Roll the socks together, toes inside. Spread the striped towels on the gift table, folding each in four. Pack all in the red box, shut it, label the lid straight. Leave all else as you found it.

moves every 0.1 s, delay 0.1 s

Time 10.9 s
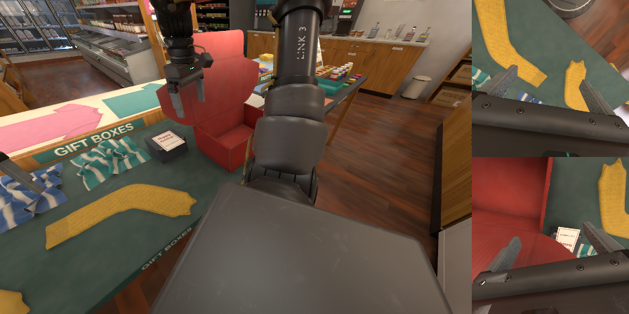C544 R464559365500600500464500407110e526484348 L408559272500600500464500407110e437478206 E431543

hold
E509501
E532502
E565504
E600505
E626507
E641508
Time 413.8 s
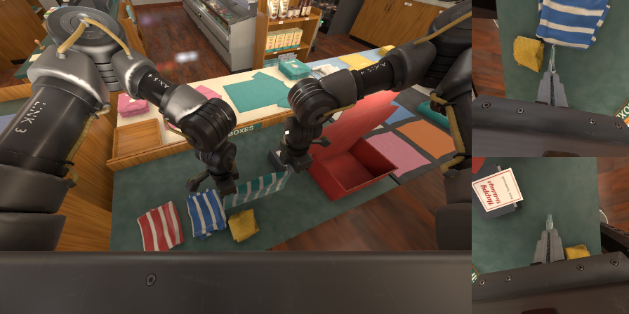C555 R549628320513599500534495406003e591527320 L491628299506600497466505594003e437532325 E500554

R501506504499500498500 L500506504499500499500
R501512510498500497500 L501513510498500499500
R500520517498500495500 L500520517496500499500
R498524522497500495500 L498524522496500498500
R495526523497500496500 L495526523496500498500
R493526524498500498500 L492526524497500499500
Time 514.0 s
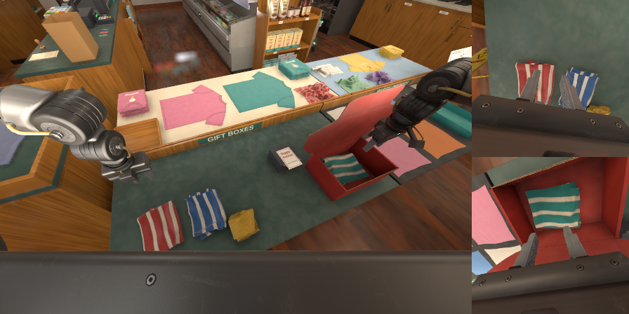C555 R635625345512599510407514467045e643538283 L419625310495599514594500534036e369530298 E500554

R500500500
hold
hold
hold
R499500500
hold
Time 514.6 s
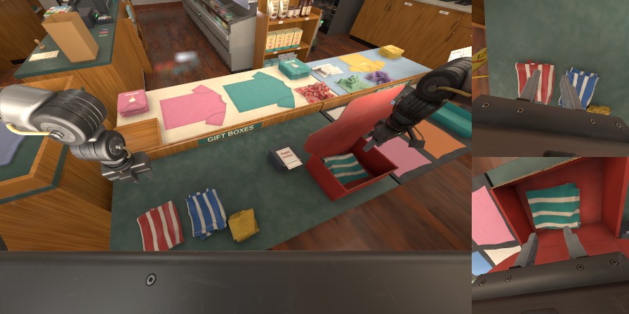C555 R635625345512599510407514467045e643538283 L419625310495599514594500534036e368530298 E500554

hold
R500499500
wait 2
R489497494499498500507
R477494489499497501500
R463491483498495501500
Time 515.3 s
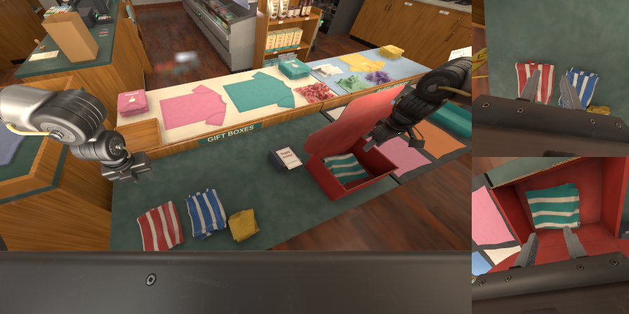C555 R634624345511599509407514466051e643538283 L419625310495599514594500534036e368530297 E500554

R455490478497494501500e496486502
R450491477497493501500e492483507
R449493478497492501500e490485510
R448496479496492502500e487491515
R448498479496491502500e484492518
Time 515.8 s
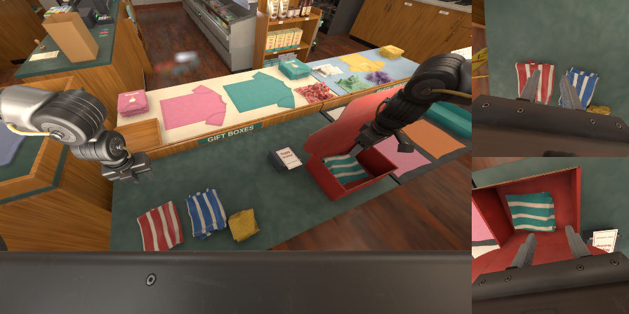C555 R612620335509599507411511456052e641533285 L419625310495599514594500534036e369531298 E500554

R448501480497489502500e482493520
R446504482497485502500
R446506483497484503500
R445509484497483503500
R446511485498483503500
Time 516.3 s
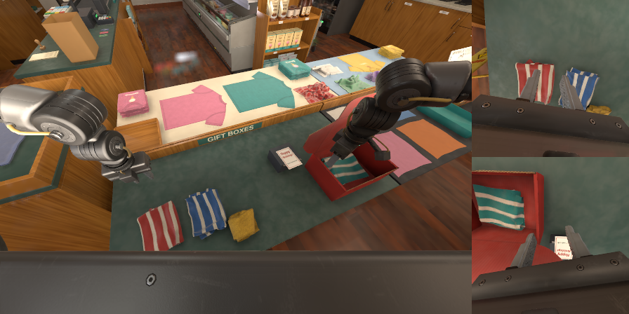C555 R589621327506600504420507440052e631530296 L419625310495599514594500534036e368530298 E500554

R446513485498483502500e464503532
R447514484498484502500e460504532
R447515484498484502500e458506531
R449516484498485502500e456510529
R451516483499485502500
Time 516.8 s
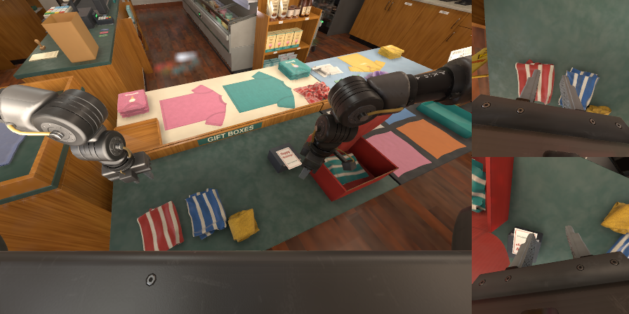C555 R560628318502600501442502418052e613532311 L419625310495599514594500534036e368530298 E500554

R452517483500486501500
R453520483501487501500
R453522484501488500500
R453524484501489500500
R454526484501489500500e440522512
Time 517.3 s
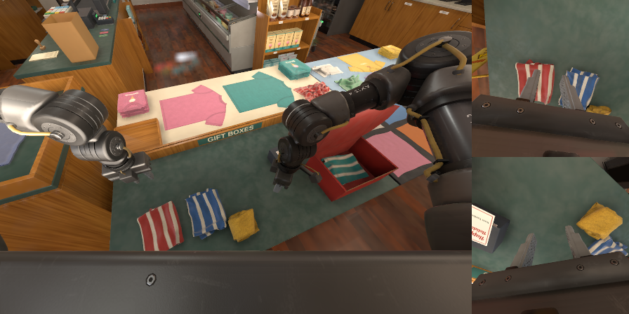C555 R536637310501600501463501407052e587540323 L419625310495599514594500534036e368531298 E500554

R455528484501488500500
R456530485501488500500
R458530485501488500500
R466525487501490500500
R476518491501493500500
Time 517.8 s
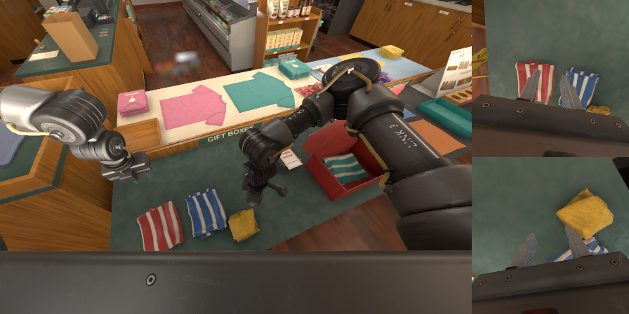C555 R514651302501600503482503402052e559553327 L419625310495599514594500534036e369530298 E500554

R488509495
R496503498
R500500500500500501500
hold
hold
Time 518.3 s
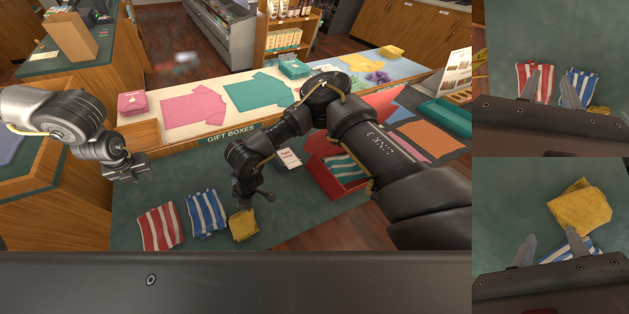C555 R507656300501600504489504401052e551558326 L419625310495599514594500534036e369530298 E500554

B499500504
B497500514
B493500530
L499499498 B489500547
R498499498 L498499497 B486499560
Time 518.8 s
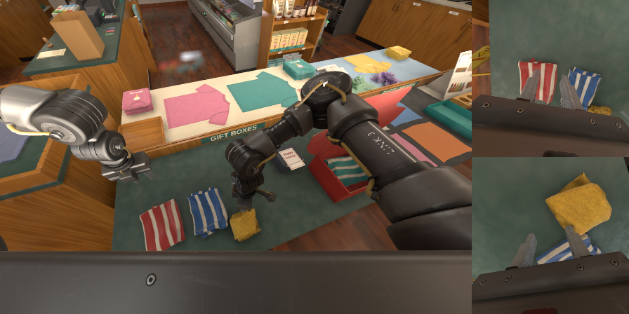C556 R507656300500600503489503401052e551558325 L419625310495599513594500534036e368530297 E500554

B485499568
L498500498 B484499573
B483499574
B483499572
B485499565
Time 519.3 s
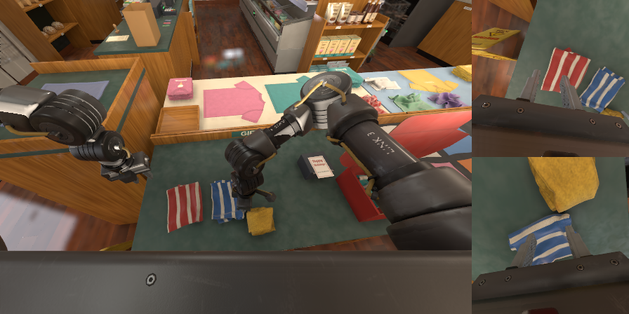C556 R507656300500600503489503401052e552558326 L419625310495599513594500534036e368530297 E500554

B487499555
B491499541
L502500502 B494500524
hold
R503501501 L503500503
